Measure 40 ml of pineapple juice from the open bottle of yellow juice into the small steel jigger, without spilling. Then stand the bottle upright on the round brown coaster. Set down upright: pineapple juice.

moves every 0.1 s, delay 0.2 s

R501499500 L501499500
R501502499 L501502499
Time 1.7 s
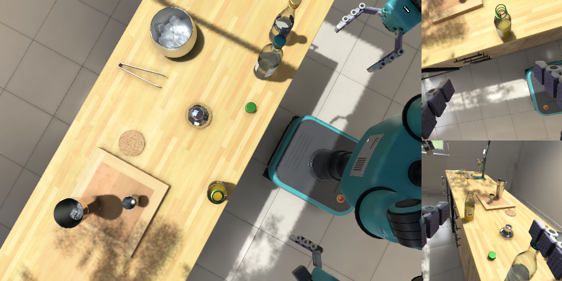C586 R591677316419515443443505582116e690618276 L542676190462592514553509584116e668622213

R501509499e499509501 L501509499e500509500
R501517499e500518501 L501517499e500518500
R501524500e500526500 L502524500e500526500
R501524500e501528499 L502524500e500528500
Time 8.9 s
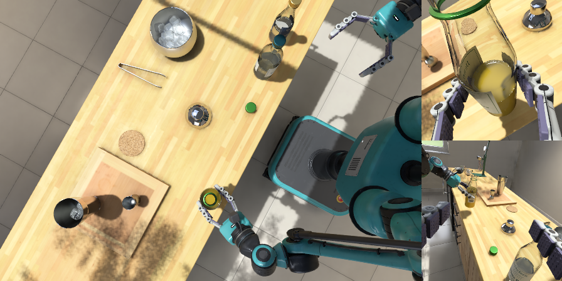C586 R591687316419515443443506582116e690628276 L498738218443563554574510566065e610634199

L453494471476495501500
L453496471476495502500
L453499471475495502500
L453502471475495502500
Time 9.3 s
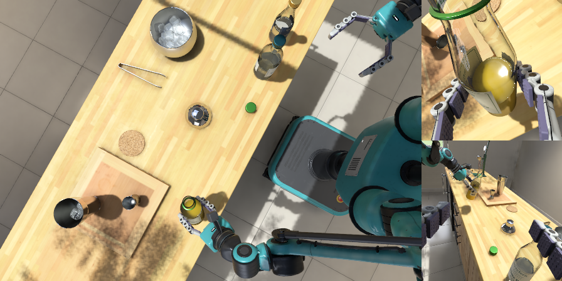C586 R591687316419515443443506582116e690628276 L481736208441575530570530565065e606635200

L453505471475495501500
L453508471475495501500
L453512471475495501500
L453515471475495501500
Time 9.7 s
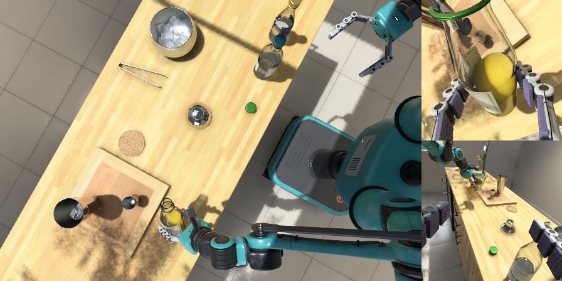C586 R591687316419515443443506582116e690628276 L467738200439579509567546559065e597640202

L454517472476495501500
L457516473476495501500
L461514477479495501500
L467512480481496501500
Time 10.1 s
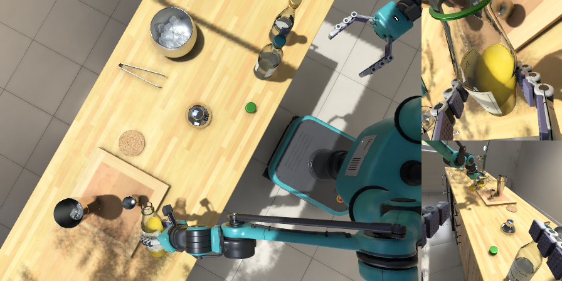C586 R590687316419515443443506582116e690628276 L452743190439577484564560548065e583650203

L473510483484497501500
L478508486487498501500
L484505489490498501500
L489503493493499501500
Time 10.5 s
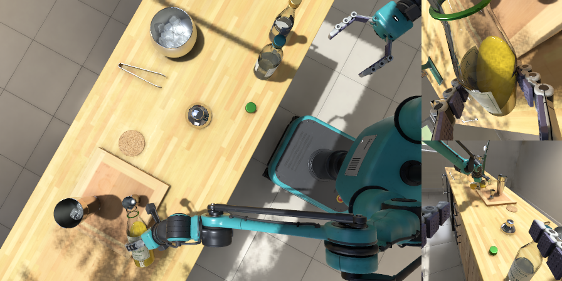C586 R590687316419515443443506582116e690628276 L440748184439572466562569537065e574660205

L495500496495499500500
hold
hold
hold
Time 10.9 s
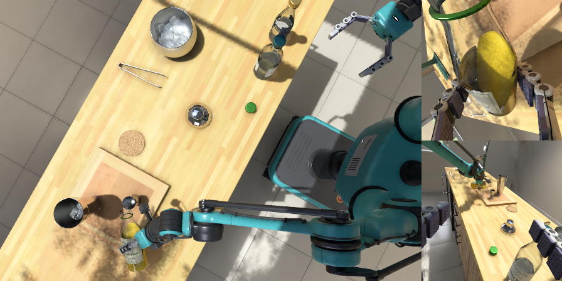C586 R590687316419515443443506582116e690628276 L436750181440569460561572533065e571664206

hold
hold
L502496500499500501500
L502496501497500500500
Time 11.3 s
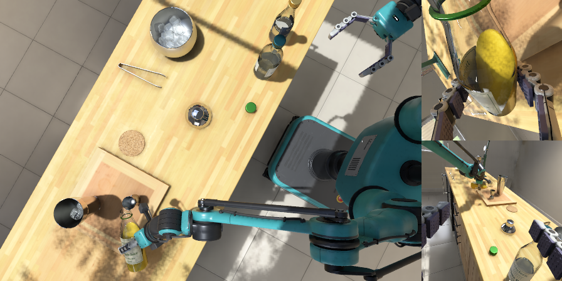C586 R591687316419515443443506582116e690628276 L436750181440569459561572532065e571664206

L502496501495500500500
L502495502493500499500
L502495502493500499500
L502495502492500499500
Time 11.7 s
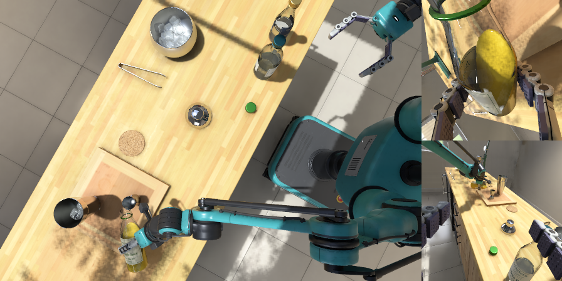C586 R591687316419515443443506582116e690628276 L436750181440568457561573530065e571665207

L502494501491500499500
L502494501491500499500
L502493500491500499500
L502493501492500499500
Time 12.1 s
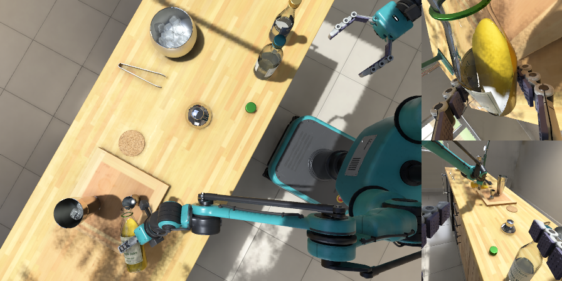C586 R590687316419515443443506582116e690628276 L436750182441564452562575524065e570666208

L502493501493500500500
L502493501494500500500
L502493500495500500500
L502494500
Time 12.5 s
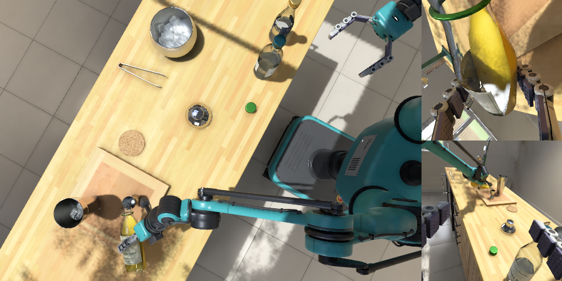C586 R590687316419515443443506582116e690628276 L436749182441560446563576517065e569667210

hold
hold
hold
hold
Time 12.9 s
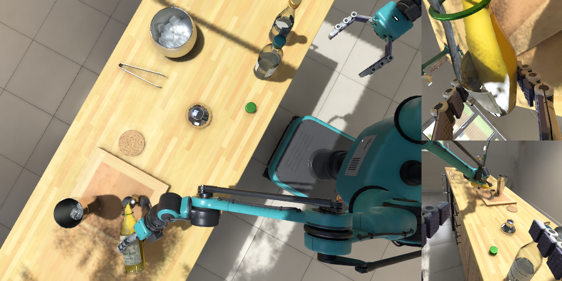C586 R590687316419515443443506582116e690628276 L436748181441559444563576515065e569667210

hold
L503495501
hold
hold
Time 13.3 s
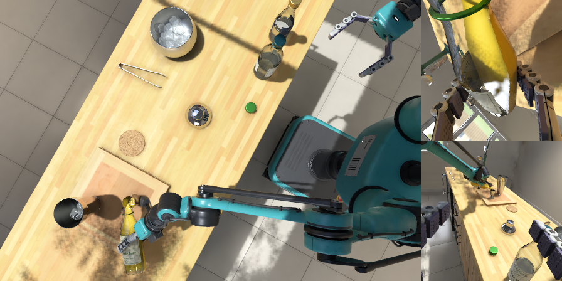C586 R590687316419515443443506582116e690628276 L436748181441559444563576515065e569667210

hold
hold
hold
hold
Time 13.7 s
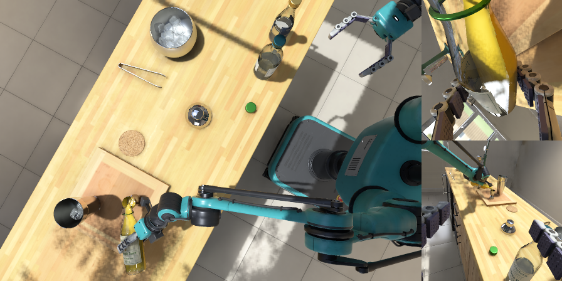C586 R591687316419515443443506582116e690628276 L436748182441559444563576515065e569667210

hold
hold
hold
hold
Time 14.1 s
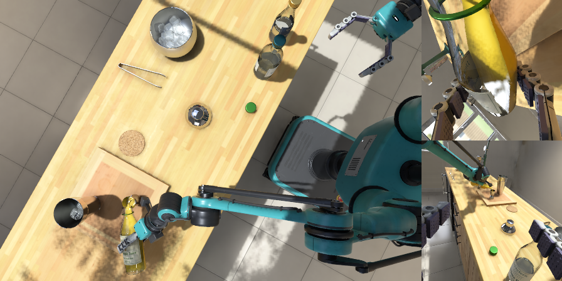C586 R590687316419515443443506582116e690628276 L436748182441559444563576515065e569667210

hold
hold
hold
hold
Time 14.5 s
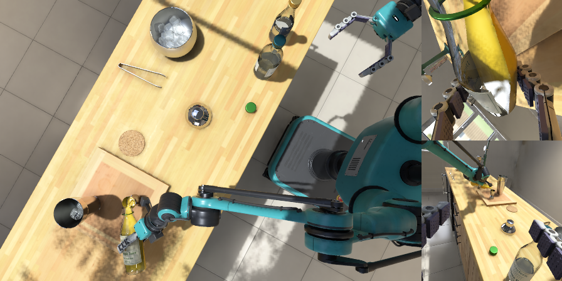C586 R590687316419515443443506582116e690628276 L436748181441559444563576515065e569667210

hold
hold
hold
hold
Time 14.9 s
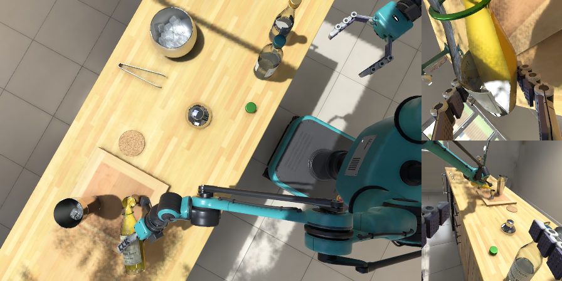C586 R590687316419515443443506582116e690628276 L436748181441559444563576515065e569667210

hold
hold
hold
hold
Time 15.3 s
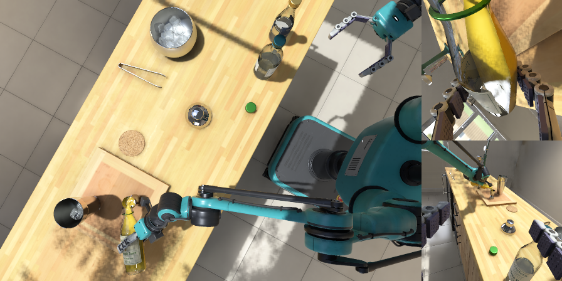C586 R590687316419515443443506582116e690628276 L436748182441559444563576515065e569667210

hold
hold
hold
hold
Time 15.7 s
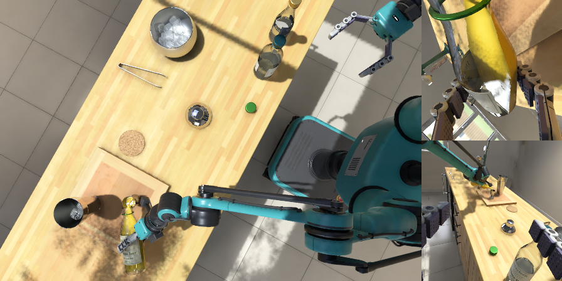C586 R590687316419515443443506582116e690628276 L436748181441559444563576515065e569667210

hold
hold
hold
hold
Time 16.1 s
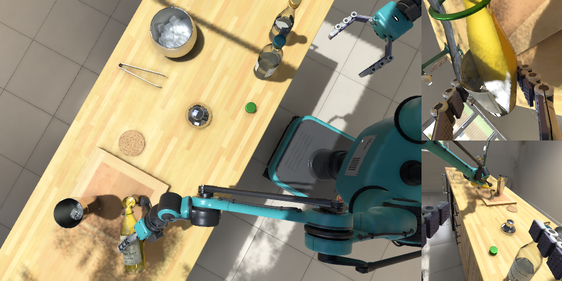C586 R590687316419515443443506582116e690628276 L436748181441559444563576515065e569667210

hold
hold
hold
hold
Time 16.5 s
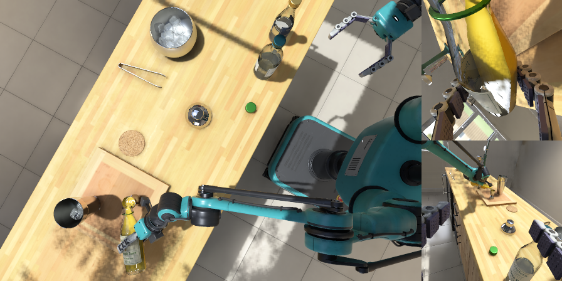C586 R590687316419515443443506582116e690628276 L436748182441559444563576515065e569667210

hold
L502496501499500500500
hold
hold
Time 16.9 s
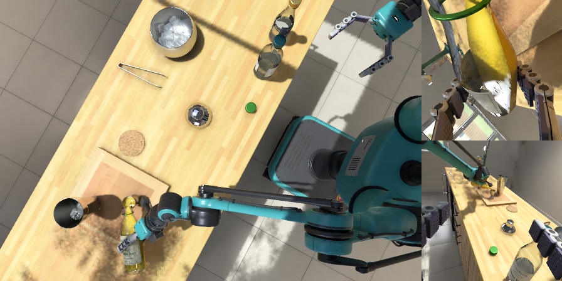C586 R590687316419515443443506582116e690628276 L436748181441559444563576515065e569667210

hold
hold
hold
hold
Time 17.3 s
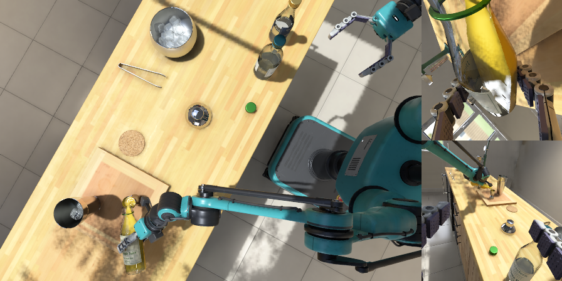C586 R590687316419515443443506582116e690628276 L436748182442559444563576514065e569667210

hold
hold
hold
hold
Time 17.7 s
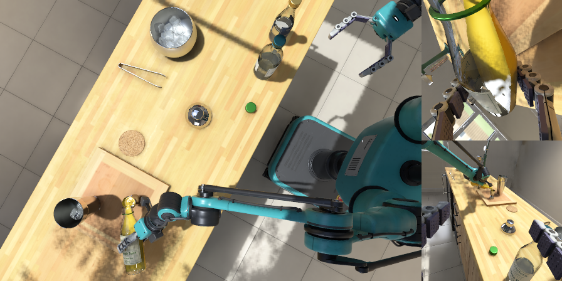C586 R590687316419515443443506582116e690628276 L436748182442559444563576514065e569667210

hold
hold
hold
hold
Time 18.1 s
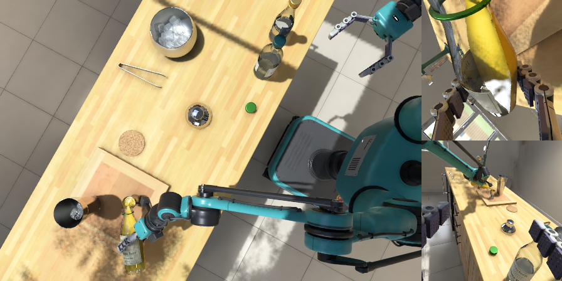C586 R590687316419515443443506582116e690628276 L436748182442559444563576514065e569667210

hold
hold
hold
hold
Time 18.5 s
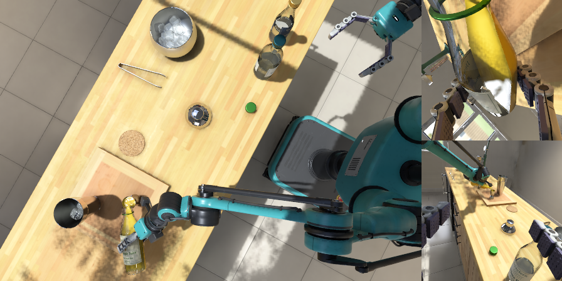C586 R590687316419515443443506582116e690628276 L436748182442559444563576514065e569667210

hold
hold
hold
hold
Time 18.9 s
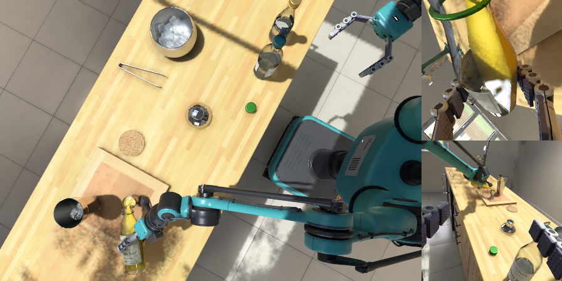C586 R590687316419515443443506582116e690628276 L436748182442559444563576514065e569667210

hold
hold
hold
hold
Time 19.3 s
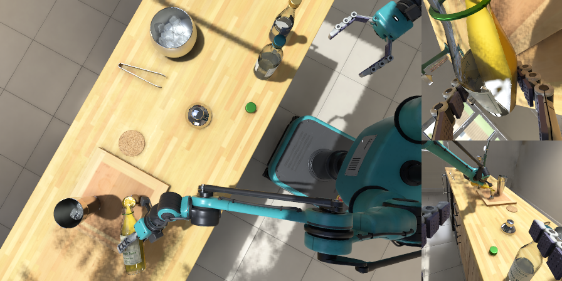C586 R590687316419515443443506582116e690628276 L436748182442559444563576514065e569667210

hold
hold
hold
hold
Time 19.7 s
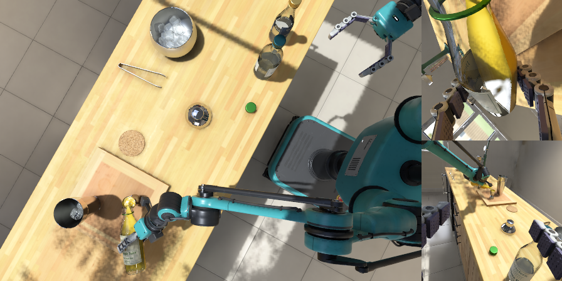C586 R590687316419515443443506582116e690628276 L436748182442559444563576514065e569667210

hold
hold
hold
hold
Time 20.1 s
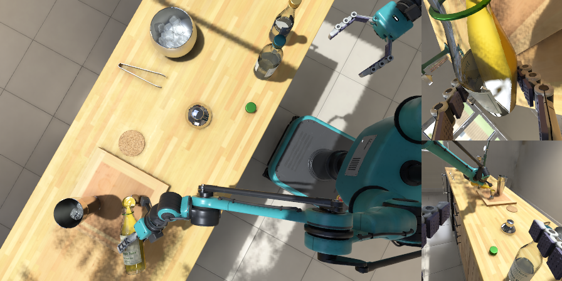C586 R590687316419515443443506582116e690628276 L436748182442559444563576514065e569667210

hold
hold
hold
hold
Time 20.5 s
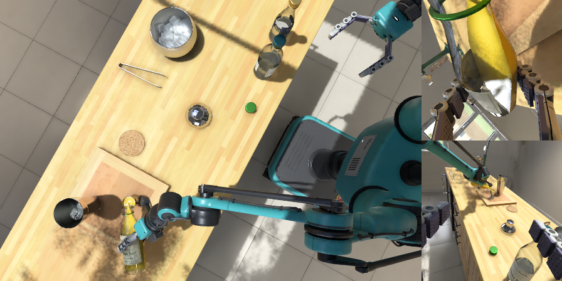C586 R590687316419515443443506582116e690628276 L436748182442559444563576514065e569667210

hold
L502498501502500501500
L502500502506500501500
L502502502512500502500
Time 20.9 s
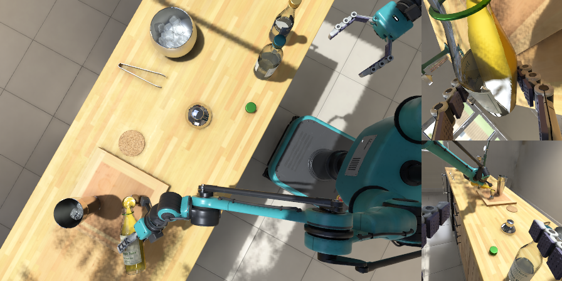C586 R590687316419515443443506582116e690628276 L436748182442559444563576514065e569667210

L502503502517500502500
L502502502521500503500
L503499503523500503500
L507492509524500504500
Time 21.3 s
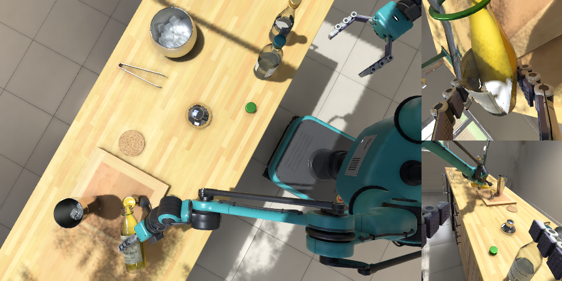C586 R590687316419515443443506582116e690628276 L436750182441565452562575525065e570665208

L512484518524500504500
L521475531522500504500
L528467542520499504500
L534463550518499504500
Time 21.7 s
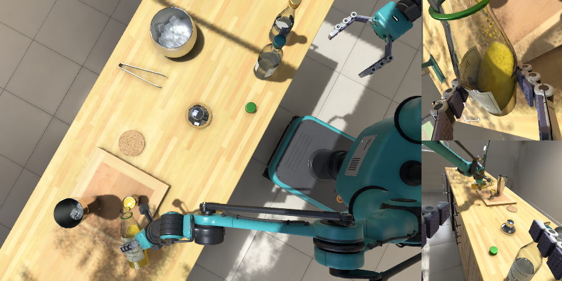C586 R590687316419515443443506582116e690628276 L439747186438574473559566546065e575659204

L536461553518499503500
L535461554518499503500
L532462556518499503500
L525466560520499504500
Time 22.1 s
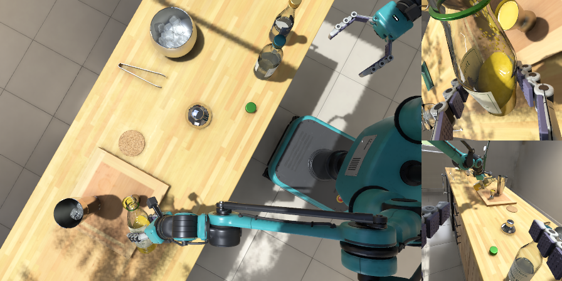C586 R591687316419515443443506582116e690628276 L448738200436575486556559558065e587647207

L517471564521499504500
L503478566523499505500
L491486566523499504500
L477494565524499505500
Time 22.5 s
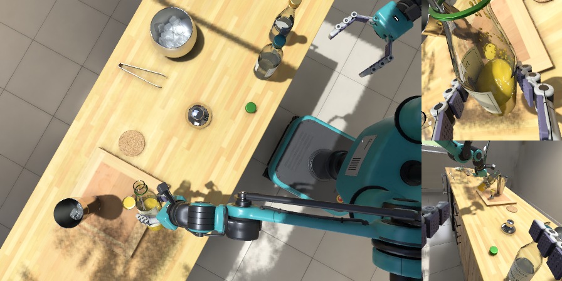C586 R591687316419515443443506582116e690628276 L456728219433574502553546571065e596641210

L468501562523499504500
L461505560523499505500
L459508558522498504500
L458509557522498504500
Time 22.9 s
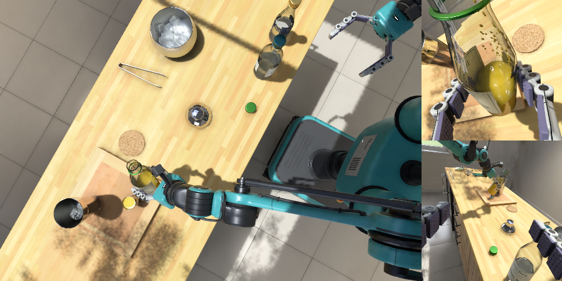C586 R591687316419515443443506582116e690628276 L448727239430569520550528582065e589646213

L459512556521499504500
L463521549519499504500
L470532541516499504500
L481540527
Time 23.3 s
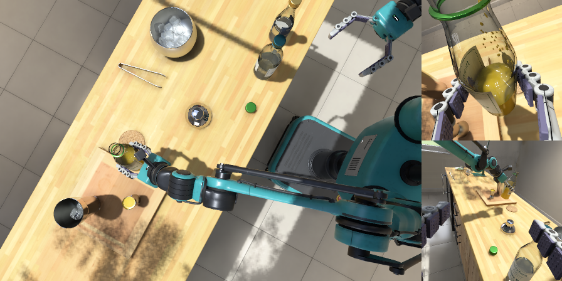C586 R591687316419515443443506582116e690628276 L434731258427559534548509587065e577658218

L491541515506500502500
L499534506
L502525502
L502516500
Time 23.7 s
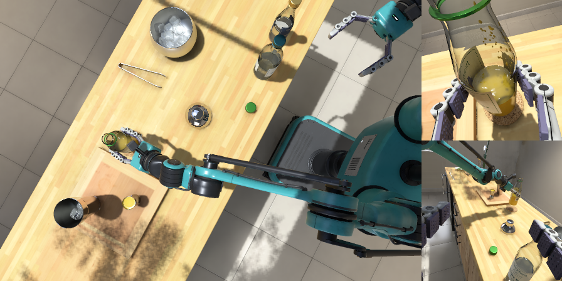C586 R590687316419515443443506582116e690628276 L428744267425553540547500588065e569669221

L502510500
L501505500
L502501500
hold
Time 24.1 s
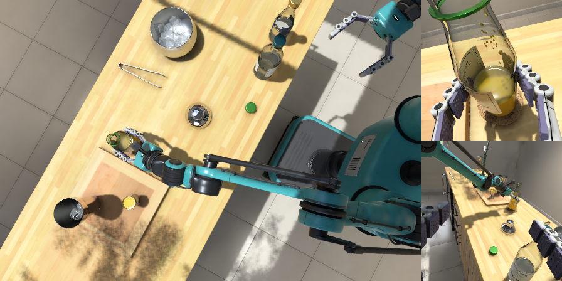C586 R591687316419515443443506582116e690628276 L428751267425553540547500588065e568672221

hold
hold
L501497500500500500533
hold
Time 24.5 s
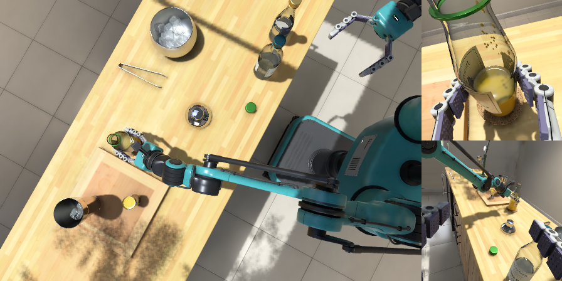C586 R591687316419515443443506582116e690628276 L428752267425553540547500588065e568672221

hold
hold
hold
L501499500
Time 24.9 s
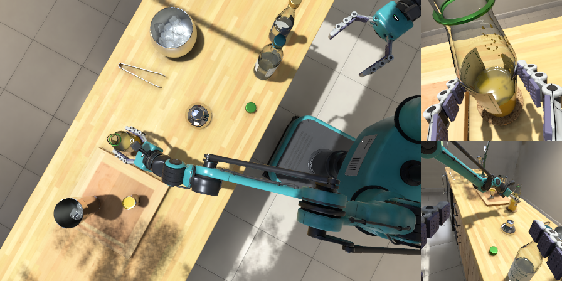C586 R591687316419515443443506582116e690628276 L428751267425553540547500588097e568672221

L502498500500500500518
L505496498
L509492496
L516487492
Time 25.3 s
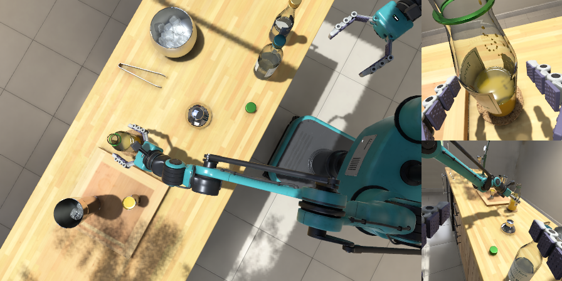C586 R591687316419515443443506582116e690628276 L428751267425553540547500588115e568672221

L522482489
L529474485
L533468483
L532464484
